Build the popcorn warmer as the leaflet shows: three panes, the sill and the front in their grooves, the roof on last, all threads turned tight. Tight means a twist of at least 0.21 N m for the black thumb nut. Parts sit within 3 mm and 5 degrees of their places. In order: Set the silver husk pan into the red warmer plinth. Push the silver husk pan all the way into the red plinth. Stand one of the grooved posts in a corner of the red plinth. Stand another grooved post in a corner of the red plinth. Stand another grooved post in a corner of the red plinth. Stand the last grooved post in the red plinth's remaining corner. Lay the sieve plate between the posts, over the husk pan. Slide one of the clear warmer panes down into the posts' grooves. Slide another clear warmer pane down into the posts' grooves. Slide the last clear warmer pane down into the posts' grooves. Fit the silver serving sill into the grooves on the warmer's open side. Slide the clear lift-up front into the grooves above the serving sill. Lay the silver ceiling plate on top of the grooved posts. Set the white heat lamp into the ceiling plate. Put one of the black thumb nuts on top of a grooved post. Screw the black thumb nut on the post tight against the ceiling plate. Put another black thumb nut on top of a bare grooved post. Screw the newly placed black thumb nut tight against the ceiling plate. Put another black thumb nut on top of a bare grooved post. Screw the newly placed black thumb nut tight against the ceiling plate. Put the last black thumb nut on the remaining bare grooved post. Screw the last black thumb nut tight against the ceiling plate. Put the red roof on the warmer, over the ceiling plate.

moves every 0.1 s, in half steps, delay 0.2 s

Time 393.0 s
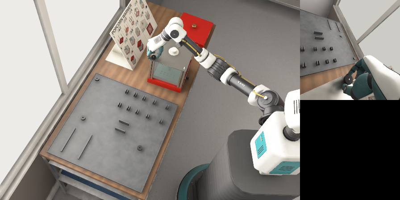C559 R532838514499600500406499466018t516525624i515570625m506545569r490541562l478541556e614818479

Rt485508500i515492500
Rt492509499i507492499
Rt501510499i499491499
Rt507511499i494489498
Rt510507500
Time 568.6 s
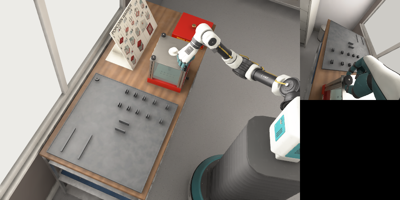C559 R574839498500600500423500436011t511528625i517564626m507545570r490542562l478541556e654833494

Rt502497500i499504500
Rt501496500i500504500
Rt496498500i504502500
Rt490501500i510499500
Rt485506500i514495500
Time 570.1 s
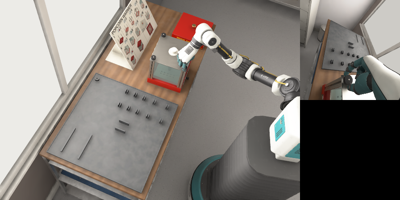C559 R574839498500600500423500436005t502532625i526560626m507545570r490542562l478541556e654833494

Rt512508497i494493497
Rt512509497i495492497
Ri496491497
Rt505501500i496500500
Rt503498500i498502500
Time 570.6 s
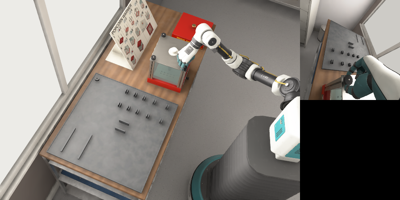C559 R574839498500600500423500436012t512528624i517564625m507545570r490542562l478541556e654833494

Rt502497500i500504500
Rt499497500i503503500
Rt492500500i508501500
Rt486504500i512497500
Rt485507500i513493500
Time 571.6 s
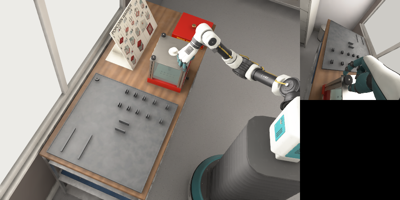C559 R574839498500600500423500436003t500534625i530559626m507545570r490542562l478541556e654833494

Rt509506499i495493497
Rt510506499i495494497
Rt511506498i494494497
Rt511507498i493494497
Rt512508498i493493497
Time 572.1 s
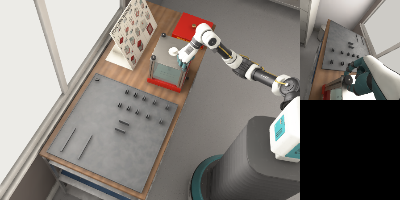C559 R574839498500600500423500436006t503531625i526561626m507545570r490542562l478541556e654833494

Rt512509497i494492497
Rt511510497i496491497
Ri497490497
Rt504500500i498501500
Rt502497500i499504500
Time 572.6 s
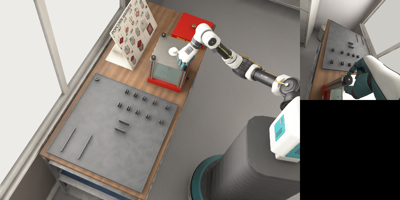C559 R574839498500600500423500436013t513527625i516565625m507545570r490542562l478541556e654833494

Rt501497500i501504500
Rt495499500i505502500
Rt489502500i511498500
Rt485506500i514494500
Rt489508500i511492500
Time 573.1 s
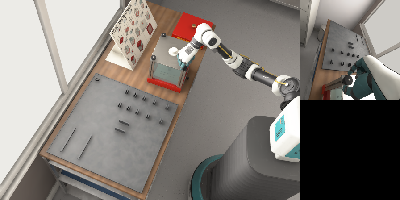C559 R574839498500600500423500436017t510525625i520568626m507545570r490542562l478541556e654833494

Rt496509499i504492499
Rt504510499i497491498
Rt508511499i494489498
Rt510507500i495492498
hold
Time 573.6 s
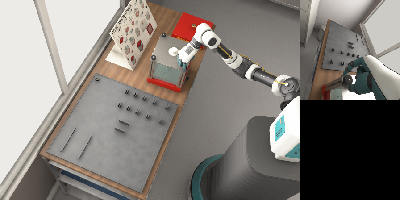C559 R574839498500600500423500436004t500533624i529559625m507545570r490542562l478541556e654833494

Rt510507499i495493497
Rt510507498i494493497
Rt511507498i493493497
Rt512508498i493493497
Rt512509498i493492497
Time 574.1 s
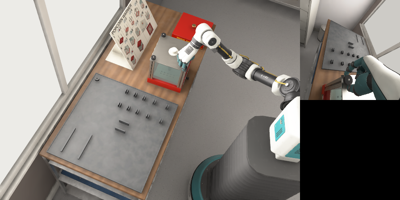C559 R574839498500600500423500436008t504530625i525562626m507545570r490542562l478541556e654833494

Rt511510497i495491497
Rt509511497i496490497
Rt504500499i497500499
Rt502497499i499503499
Rt501496500i500504500
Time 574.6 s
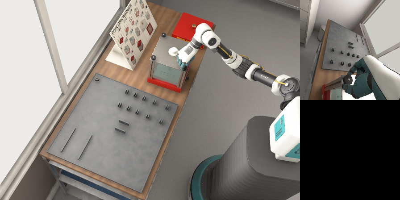C559 R574839498500600500423500436012t515528625i515565626m507545570r490542562l478541556e654833494

Rt497498500i503503500
Rt491501500i509500500
R501498499t486505500i514496500
Rt486507500i513493500
Rt493508500i507492500
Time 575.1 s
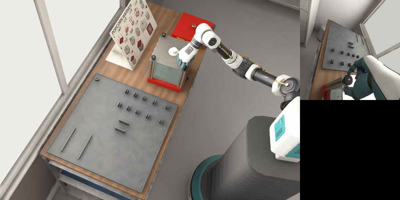C559 R574839498500600500423500436015t507526624i524567625m507545570r490542562l478541556e654833494

Rt501509500i499491499
Rt507511499i494489498
Rt508510499i494490497
Rt509506500i496493498
Rt509506500i496493498
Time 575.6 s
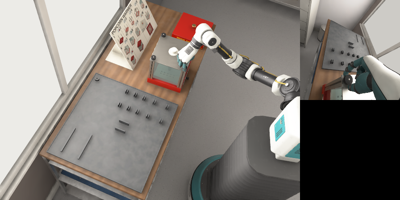C559 R574839498500600500423500436002t501535624i528559626m507545570r490542562l478541556e655833494

Rt509506499i495494497
Rt509506499
Rt510506498i495493497
Ri495493497
Rt509507498i495493497
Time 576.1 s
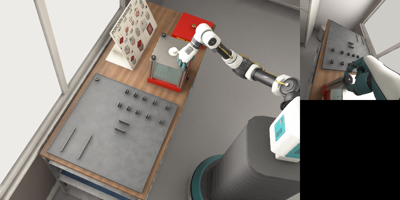C559 R574839498500600500423500436006t505532625i525561626m507545570r490542562l478541556e655833494

Ri496492497
Rt508509498
Rt501498500i500502500
Rt499496500i501504500
Rt498496500i502504500
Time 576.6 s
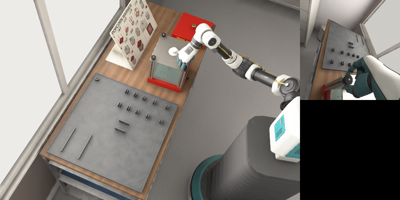C559 R574839498500600500423500436010t509529625i521564626m507545570r490542562l478541556e654833494

Rt495499500i504501500
Rt492503500i507497500
Rt491506500i508495500
Rt495507500i506494500
Rt501507499i501493499
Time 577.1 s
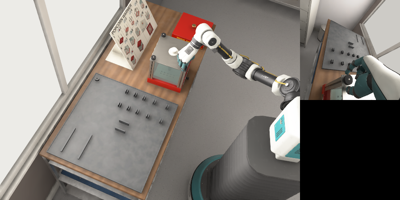C559 R574839498500600500423500436011t500528625i529564626m507545570r490542562l478541556e655833494

Rt507509499i496491498
Rt509510499i494490497
Rt509506500i494492498
Ri495493498
hold
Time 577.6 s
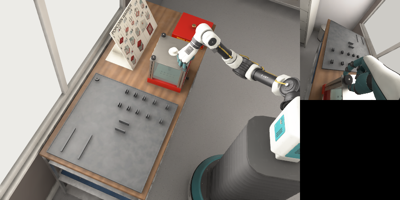C559 R574839498500600500423500436003t501534624i529559625m507545570r490542562l478541556e655833494

Rt508507499
hold
hold
Ri496492497
hold
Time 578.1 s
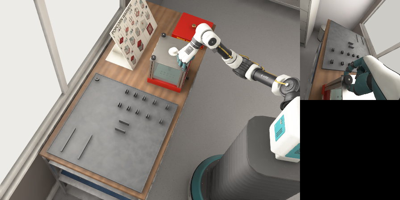C559 R574839498500600500423500436005t503532625i528560626m507545570r490542562l478541556e654833494

hold
Rt505509498
Rt501504499i501497498
Rt497499500i503502500
Rt498497500i503503500
Rt501495500i498505500
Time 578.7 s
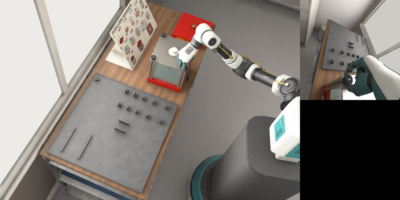C559 R574839498500600500423500436006t502532624i528561625m507545570r490542562l478541556e655833494

Rt508494500i492506500
Rt512494500i488505500
Rt501500500i499500500
Rt500501500i499500500m500500501
Rt505499500i496501500m499499504r500500502l500500502
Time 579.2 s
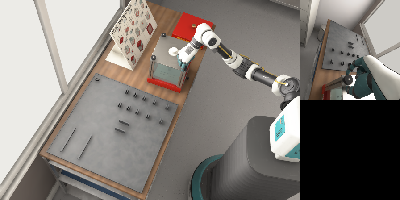C559 R574839498500600500423500436016t510525625i520568626m507545570r490542562l478541556e655833494

hold
Rt506508500i494498500r500498504l501498503
Rt502506500i498496500m500500501
Rt500506500i499495500
Rt501503499i500498499
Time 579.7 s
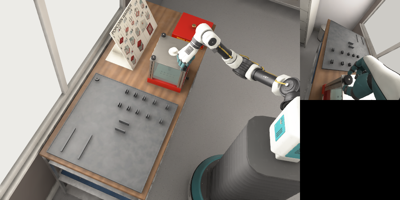C559 R574839498500600500423500436013t514528625i515568626m506543574r490541565l479539559e655833494

Rt501508498i501493498m500500499r500500499
Rt502514496i502488496m500500497r500500497l500500498
Rt502518495i502485496l501500497
Rm500500497r500500497
Rm500500497r500500497l501501497
Rm500500497r500500497
Rm500500497r500500497l500500498
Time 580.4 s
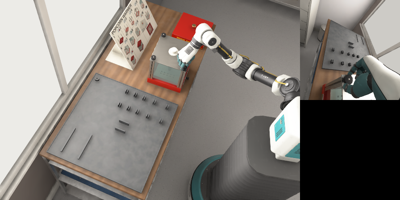C559 R574839498500600500423500436010t514529625i515565625m506544571r490540563l479539557e654833494

Rm500500497r500500497l500500498
hold
Rm500500497r500501497l500501498
hold
hold
Rm500501498r499501499l500501499
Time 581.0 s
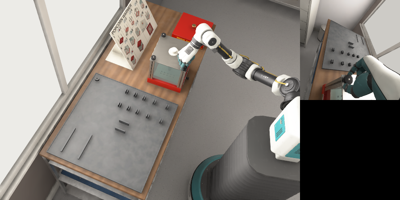C559 R574839498500600500423500436010t514529625i515565625m506544565r491540557l479540552e654833494

hold
hold
Rr500502499l500501499
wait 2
Rt501513497i502488497m500500501r500499501l500500501
Rt500500499i500501500m500500502r500499502l500499502
Rt499495500i500505500m500500503r500499503
Rt495496500i504504500l501499502
Rt489500500i510500500m500500502r500500502l501500502
Rt486505500i514495500m500500502
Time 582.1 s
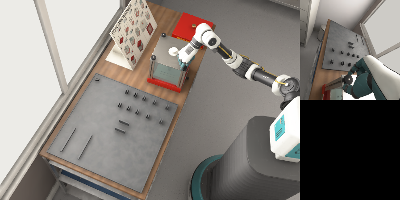C559 R574839498500600500423500436015t514526625i515568625m506545565r490542558l478541553e654833494

Rt487508500i512493500r500499502
Rt495510500i505491499m500500502l500500501
Rt505513500i497488498
Rt512515499i492485496r500500501
Rt514510500i493489497l500500501
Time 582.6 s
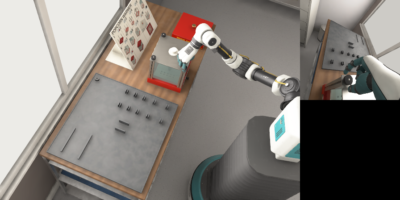C559 R574839498500600500423500436004t498533625i531560625m506545568r490541561l478541555e654833494

Rt514509499i494490496m500499501
hold
Rt513510497i494489495
Rt513512497i494489495
Rt513513496i493488495r500500501
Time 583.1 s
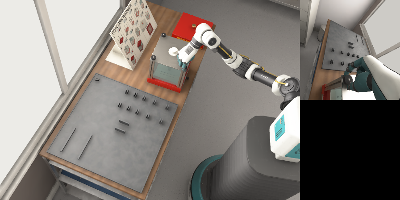C559 R574839498500600500423500436004t504533625i526560626m506544569r490541562l478541556e654833494

Rt514514495
Rt513516495i495486495
Rt512517495i498486495
Rt505500500i497501500
Rt504498500i499504500
